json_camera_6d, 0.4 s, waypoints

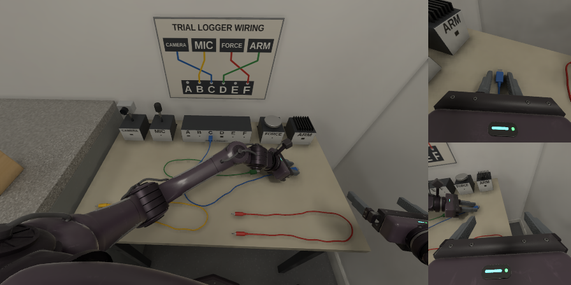R 414 146 457, 13 -30 95, 99 10 -10, 110. L 303 100 694, 80 25 55, 23 72 -66, 32. Base. Head 17 47. Camera 596, 0 -68 -74
{"right": {"position": [0.414, 0.146, 0.457], "rotation": [0.065, -0.949, -0.309, 0.990, 0.101, -0.101], "gripper": 0.110}, "left": {"position": [0.303, 0.100, 0.694], "rotation": [0.553, -0.652, -0.518, 0.228, 0.717, -0.659], "gripper": 0.032}, "base": [0.000, 0.000, 0.000], "head": [0.304, 0.823]}

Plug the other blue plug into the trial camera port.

{"right": {"position": [0.414, 0.146, 0.458], "rotation": [0.065, -0.949, -0.309, 0.990, 0.100, -0.101], "gripper": 0.110}, "left": {"position": [0.303, 0.100, 0.694], "rotation": [0.553, -0.656, -0.514, 0.237, 0.715, -0.658], "gripper": 0.000}, "base": [0.000, 0.000, 0.000], "head": [0.302, 0.824]}
